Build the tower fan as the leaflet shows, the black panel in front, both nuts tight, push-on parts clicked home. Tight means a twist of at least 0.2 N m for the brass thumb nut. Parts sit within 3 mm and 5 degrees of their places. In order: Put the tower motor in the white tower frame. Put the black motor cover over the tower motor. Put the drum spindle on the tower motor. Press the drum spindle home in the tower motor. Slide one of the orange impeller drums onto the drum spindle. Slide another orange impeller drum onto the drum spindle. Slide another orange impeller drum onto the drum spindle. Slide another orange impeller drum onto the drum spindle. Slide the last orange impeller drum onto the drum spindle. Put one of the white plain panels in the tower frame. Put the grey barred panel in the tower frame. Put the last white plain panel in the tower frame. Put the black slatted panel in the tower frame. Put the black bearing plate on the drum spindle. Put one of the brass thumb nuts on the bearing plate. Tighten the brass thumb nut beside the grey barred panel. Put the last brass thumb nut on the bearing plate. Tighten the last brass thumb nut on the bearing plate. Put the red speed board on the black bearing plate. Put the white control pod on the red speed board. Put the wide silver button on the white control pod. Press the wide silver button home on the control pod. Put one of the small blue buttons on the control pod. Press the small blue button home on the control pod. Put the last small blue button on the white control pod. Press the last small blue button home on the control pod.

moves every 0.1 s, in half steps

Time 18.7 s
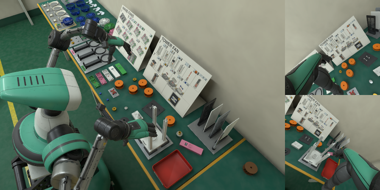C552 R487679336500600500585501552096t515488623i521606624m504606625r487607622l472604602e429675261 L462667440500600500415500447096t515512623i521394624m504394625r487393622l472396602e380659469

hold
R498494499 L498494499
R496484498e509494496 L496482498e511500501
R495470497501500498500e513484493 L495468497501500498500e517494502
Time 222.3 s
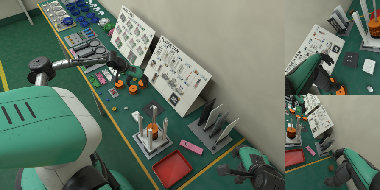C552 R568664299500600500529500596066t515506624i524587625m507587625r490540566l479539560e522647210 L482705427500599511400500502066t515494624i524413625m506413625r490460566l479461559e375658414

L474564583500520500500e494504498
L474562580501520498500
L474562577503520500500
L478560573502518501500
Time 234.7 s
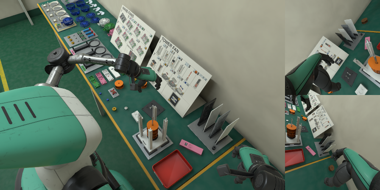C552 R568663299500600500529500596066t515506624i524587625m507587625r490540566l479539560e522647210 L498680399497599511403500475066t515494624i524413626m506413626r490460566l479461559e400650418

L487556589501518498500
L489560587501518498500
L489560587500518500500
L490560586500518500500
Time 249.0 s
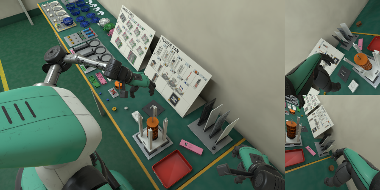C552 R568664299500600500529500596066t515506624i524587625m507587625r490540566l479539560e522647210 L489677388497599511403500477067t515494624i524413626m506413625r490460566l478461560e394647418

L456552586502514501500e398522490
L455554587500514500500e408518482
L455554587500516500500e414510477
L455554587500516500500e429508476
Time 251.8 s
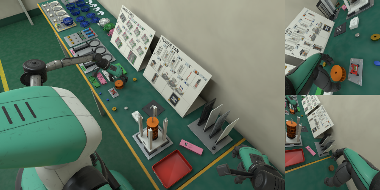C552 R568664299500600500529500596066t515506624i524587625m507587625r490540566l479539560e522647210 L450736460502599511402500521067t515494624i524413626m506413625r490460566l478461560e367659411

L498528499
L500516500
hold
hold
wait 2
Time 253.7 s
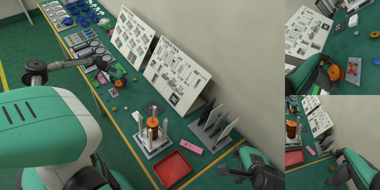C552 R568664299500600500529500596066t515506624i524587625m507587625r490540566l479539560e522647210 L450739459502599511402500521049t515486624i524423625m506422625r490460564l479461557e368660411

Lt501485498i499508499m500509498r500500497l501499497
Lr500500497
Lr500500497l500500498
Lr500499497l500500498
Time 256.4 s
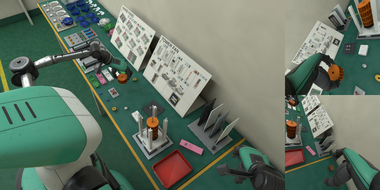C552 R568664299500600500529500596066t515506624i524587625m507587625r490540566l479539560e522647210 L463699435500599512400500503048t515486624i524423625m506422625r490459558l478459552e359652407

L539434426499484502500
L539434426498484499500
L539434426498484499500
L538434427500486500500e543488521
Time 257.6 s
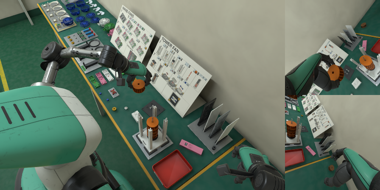C552 R568664299500600500529500596066t515506624i524587625m507587625r490540566l479539560e522647210 L489661386496599511405500468048t515486624i524423625m506422625r490459558l478459552e397641417

L548512412500484500500
L547534414500484500500
L543550418500484500500
L539552426498486499500
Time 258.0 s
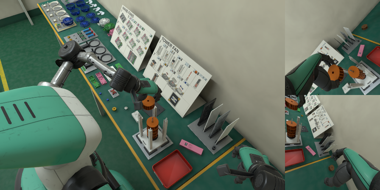C552 R568664299500600500529500596066t515506624i524587625m507587625r490540566l479539560e522647210 L499669368495599511410500457048t515486624i524423625m506422625r490459558l478459552e418637413

L528550445498490499500
L517544467500494500500
L506526487
hold
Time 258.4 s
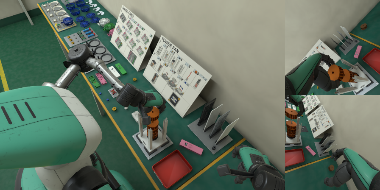C552 R568664299500600500529500596066t515506624i524587625m507587625r490540566l479539560e522647210 L502676362494599510412500453048t515486624i524423625m506422625r490459558l478459552e428639410

hold
hold
hold
L502512501
L502522504
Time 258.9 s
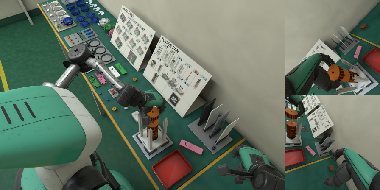C552 R568664299500600500529500596066t515506624i524587625m507587625r490540566l479539560e522647210 L502677362494599510412500453048t515486624i524423625m506422625r490459558l478459552e428640410

L499518504
hold
hold
hold
L500502500
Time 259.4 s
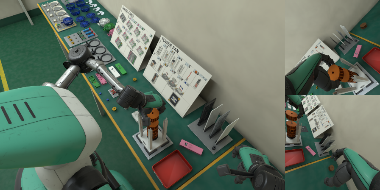C552 R568664299500600500529500596066t515506624i524587625m507587625r490540566l479539560e522647210 L502680362494599510412500453048t515486624i524423625m506422625r490459558l478459552e427641410

L500506500500498500500e500496500
L500510500
L501510498
L501510498
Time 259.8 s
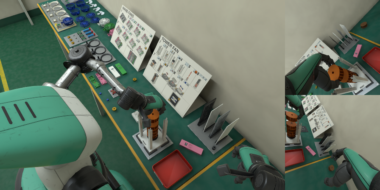C552 R568664299500600500530500596066t515506624i524587625m507587625r490540566l479539560e522647210 L502682362494599510412500453048t515486624i524423625m506422625r490459558l478459552e427641410

L500508500
hold
hold
hold
L500518500
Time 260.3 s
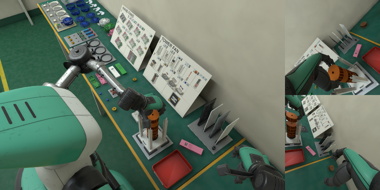C552 R568664299500600500529500596066t515506624i524587625m507587625r490540566l479539560e522647210 L502683362494599510412500453048t515486624i524423625m506422625r490459558l478459552e427642410

L500536500501500498500
L499540502
L499532502
L500518500
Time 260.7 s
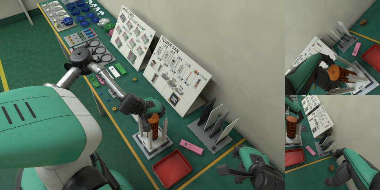C552 R568664299500600500529500596066t515506624i524587625m507587625r490540566l479539560e522647210 L502690363495599511412500453048t515486624i524423625m506422625r490459558l478459552e427646411

hold
hold
hold
R509508523500490497500t500506500i500494500m500494500 L500498500t501492499i500504499m500504499
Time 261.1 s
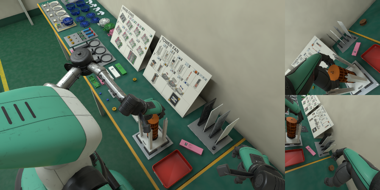C552 R568664299500600500529500596066t515506624i524587625m507587625r490540566l479539560e522647210 L502691363495599511412500453048t515486624i524423625m506422625r490459558l478459552e427646411

R517516548500480494500t500511500i500489500m500489500 Lt500499500i500501500m500501500
R522524566501472493500t500512500i500488500m500488500e532482546 L500496500t500501500i500499500m500499500
R526526575501468493500t500511500i500488500m500488500e535478551 L500494500t500501500i500498500m500498500e500494500
R526526575502468491500t500510500i500488500m500488500 L500484500t500501500i500497500m500498500e499490502
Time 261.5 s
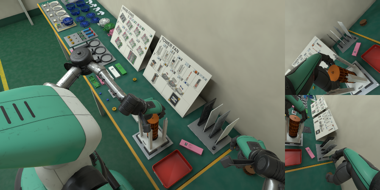C552 R573668312504600500510499599040t515519625i524573625m507574625r490540566l479539560e529643219 L502690362495599511412501453052t515488624i524422625m506421625r490459558l478459552e427645411

R526526575502468491500t500510500i500495500m500495500 L497472503t500502500i500497500m500497500
R526524575502468491500t500503500i500495500m500495500 L494442510t500506500i500492500m500493500r500500502l500501502
R526524575503468490500t500504500 L483428523498502499500r500502503l500501503
R524524573503468490500t500502499m500498499 L464436548497502500500r500500506
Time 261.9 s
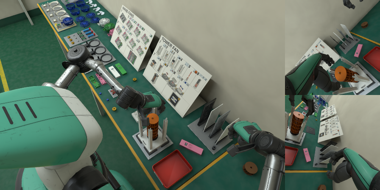C552 R579674328510599503486498599024t515526625i524565626m507566625r490540566l479539560e536641234 L501680365495599510412501453064t515493624i524414625m506414625r490460559l478460554e424641412

R524526573502468491500t501508498i499496499m500497499r500500498l500500499 L448454574496502499500r500500504e404494529
R525526576501468490500t500501500i500499500m500499500r499500500l501500500 L439464587496504499500r500500502l500500502e386500526
R525524576502468488500t500505499i500497499m500498500r500500499l500500499 L439464590496504499500r500500502
R526524575503468490500t501508498i500496499m500496499r500500498l501500498 L440466589496504499500
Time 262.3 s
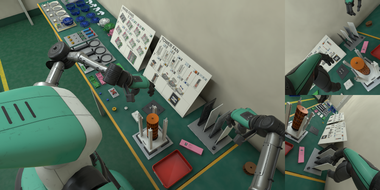C552 R585679345515599507462499593017t515531624i524563625m507563625r490540565l479539559e541642253 L489670382497600507411500455066t515494624i524413625m506413625r490460564l478460556e401641417

R527528570502470491500t500498501i500502501m500501501r500500501l500500501 L440470589l500500502
R520534551501478493500i500503501 L439476590497502500500t500499500r500500502
R511536528501488496500 L439480590496504499500
R505522510i500501500 L438482589l501501502
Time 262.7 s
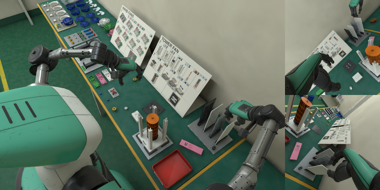C552 R589687356517598511447500585019t515530624i524564626m507564626r490540566l479539560e541645271 L476665401498600505409500458066t515494624i524413625m506413625r490460566l478460558e379644415

L435486589497502497500
L436492590496502499500
L438498592496504499500
R500500500 L439498590
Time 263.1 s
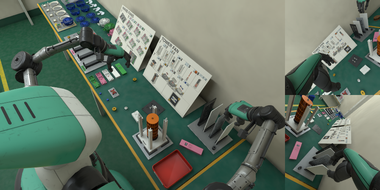C552 R589687356518598511447500585020t515529625i524564626m507564626r490540566l479539560e541646271 L462663421499600502409500460066t515494624i524413625m506413625r490460566l479461560e362647409

L443500585498502499500
L454500566498502499500
L468500547497502500500
L482498524
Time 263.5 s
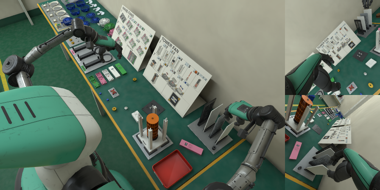C552 R589687356518598511447500585020t515529625i524564626m507564626r490540566l479539560e541646271 L452663435500600500408500461066t515494624i524413625m506413625r490460566l479461560e355647405

hold
L500500500
hold
R500502500
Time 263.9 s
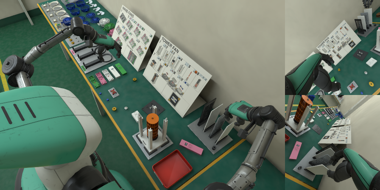C552 R589687356518598511447500585020t515529625i524564626m507564626r490540566l479539560e541646271 L452663436500600500408500461066t515494624i524413625m506413625r490460566l479461560e355647405

R501518498500498500500
R500536497500498503500
R500540497e501512498
R501534498e501508498
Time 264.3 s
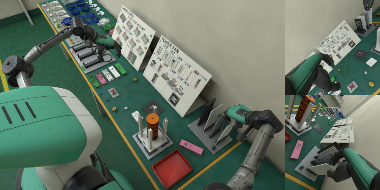C552 R589695356516598511446499584020t515529625i524564626m507564626r490540566l479539560e541648271 L452664436500600500408500461066t515494624i524413625m506413625r490460566l479461560e355647405

R500520500
hold
hold
hold
Rt500504500i500497500m500497500
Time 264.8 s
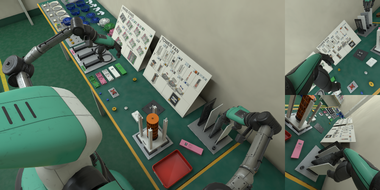C552 R589696356516598511446499584020t515529625i524564626m507564626r490540566l479539560e541649271 L452663436500600500408500461066t515494624i524413625m506413625r490460566l479461560e355647405

Rt500506500i500494500m500494500
Rt500506500i500494500
Rt500506500i500494500m500494500
Rt500505500i500494500m500494500
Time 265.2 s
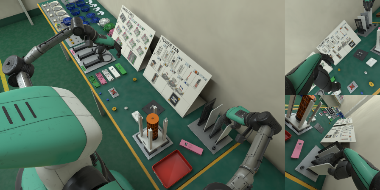C552 R589696356516598511446499584005t515537625i524557626m507557626r490540566l479539560e541649271 L452663436500600500408500461066t515494624i524413625m506413625r490460566l479461560e355647405

Rt500505500i500494500m500494500
Rt500506499i500495499m500495499
Rt501508497i499496498m499497498r500500499l500500499
Rt501516494i498494497m499494496r500500497l501500497
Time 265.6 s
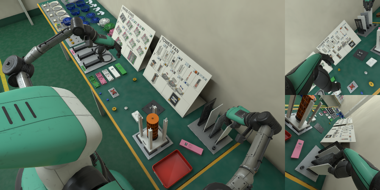C552 R589696356516598511446499584000t515539625i524554626m506554626r490540565l478539559e541649271 L452663436500600500408500461066t515494624i524413625m506413625r490460566l479461560e355647405

Rt502521491i497491496m499491495
Rr500500497l501501497
Rt504520492i498489496m499490495
Rr500500498
hold
hold
Rt503520492
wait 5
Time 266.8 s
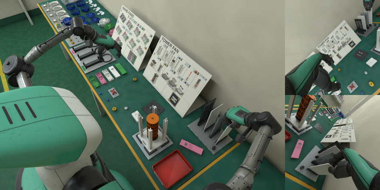C552 R589696356516598511446499584000t515540624i524553626m506553625r490540561l479540556e541649271 L452663436500600500408500461066t515494624i524413625m506413625r490460566l479461560e355647405

R498472499
R495444496
R482422487
R464416477
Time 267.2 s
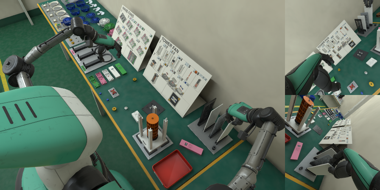C552 R588686355516598511446499584000t515540624i524553626m506553625r490540561l479540556e541645268 L452664437500600500408500461066t515494624i524413625m506413625r490460566l479461560e355647405

R452412470e498462441 L498498499
R446412465e493460437
R439412467
R435418471
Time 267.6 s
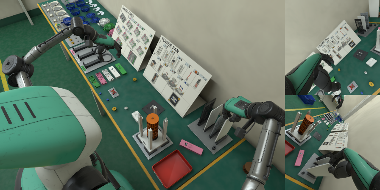C552 R576668348517598512447499585000t515540624i524553626m506554625r490540561l479540556e541637256 L452663436500600500408500461066t515494624i524413625m506413625r490460566l479461560e355647405

R425426481502500501500
R414434490
R406444499502500501500
R401452505503500500500e491482477
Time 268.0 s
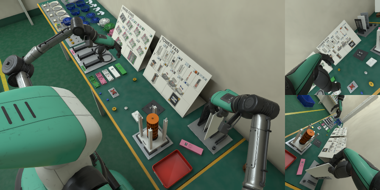C552 R559653346517598513447498585000t515540624i524553626m506554625r490540561l479540556e539634247 L452663436500600500408500461066t515494624i524413625m506413625r490460566l479461560e355647405

R400458509503500500500e490478481
R400458509503500500500e491476489
R399458508
R399456508504500501500
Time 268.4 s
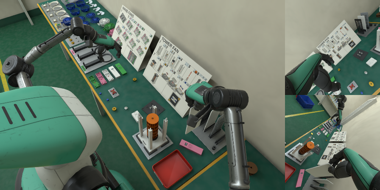C552 R537644348518597515447497585000t515540624i524553626m506554625r490540561l479540556e537629245 L451663436500600500408500461066t515494624i524413625m506413625r490460566l479461560e355648405

R400458509
R400458509504500501500
R400458510e488462514
R404462508
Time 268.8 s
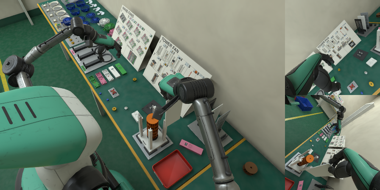C552 R515635350518597517447495585000t515540624i524553626m506554625r490540561l479540556e535623247 L452663436500600500408500461066t515494624i524413625m506413625r490460566l479461560e355647405

R427484506503500500500
R453506502
R480510502
hold
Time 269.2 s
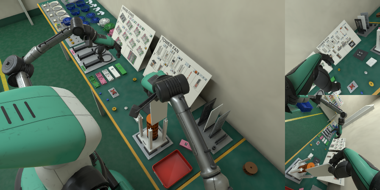C552 R504634351519596519448494585000t515540624i524553626m506554625r490540561l479540556e534619249 L451663436500600500408500461066t515494624i524413625m506413625r490460566l479461560e355647405

hold
hold
R498498499
hold
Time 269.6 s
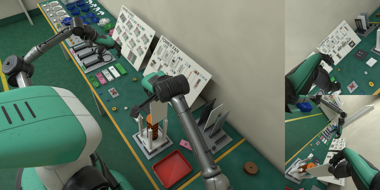C552 R504634351518597519448494585000t515540624i524553626m506554625r490540561l479540556e534620249 L451663436500600500408500461066t515494624i524413625m506413625r490460566l479461560e355647405

hold
hold
R503506503496498505500
R503514505494496508500
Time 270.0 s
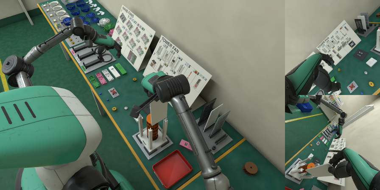C552 R504634351517597518447494585000t515540624i524553626m506554625r490540561l479540556e534620249 L451663436500600500408500461066t515494624i524413625m506413625r490460566l479461560e355647405

R502522504
R502522501
R498512499
R498504499
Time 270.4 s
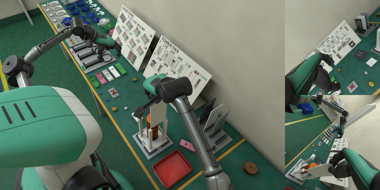C552 R504639351515598516446494584000t515540624i524553626m506554625r490540561l479540556e535622250 L452663436500600500408500461066t515494624i524413625m506413625r490460566l479461560e355647405

hold
hold
hold
hold
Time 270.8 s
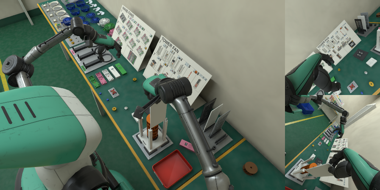C552 R504639351515598516446494584000t515540624i524553626m506554625r490540561l479540556e535622250 L452663436500600500408500461066t515494624i524413625m506413625r490460566l479461560e355647405

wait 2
R502502501
R503504500
R503504500
R500504500
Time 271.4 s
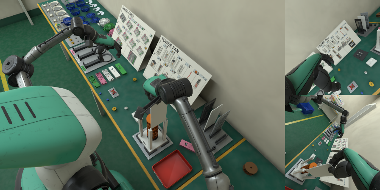C552 R505640352515598516446494584000t515540624i524553626m506554625r490540561l479540556e535622249 L452663436500600500408500461066t515494624i524413625m506413625r490460566l479461560e355647405

R498504499
R498506499
R500508500
R500510500
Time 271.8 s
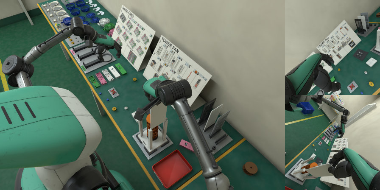C552 R505641352515598516446494584000t515540624i524553626m506554625r490540561l479540556e536623249 L451663436500600500408500461066t515494624i524413625m506413625r490460566l479461560e355647405

R500510500
R500508500
hold
hold
hold
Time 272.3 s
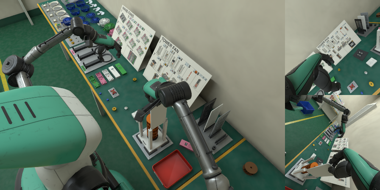C552 R505643352515598516446494584000t515540624i524553626m506554625r490540561l479540556e536623249 L451663436500600500408500461066t515494624i524413625m506413625r490460566l479461560e355647405

R500526500e501506496
R500554500497498500500e504514495
R500568500e506520490
R502572501e508526491
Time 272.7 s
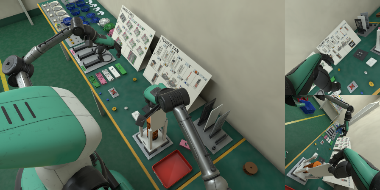C552 R505652352515598515445495584000t515540624i524553626m506554625r490540561l479540556e537626248 L451663436500600500408500461066t515494624i524413625m506413625r490460566l479461560e355647405

R500578500e508528488
R498582499e505524491
R500584500
R500584500
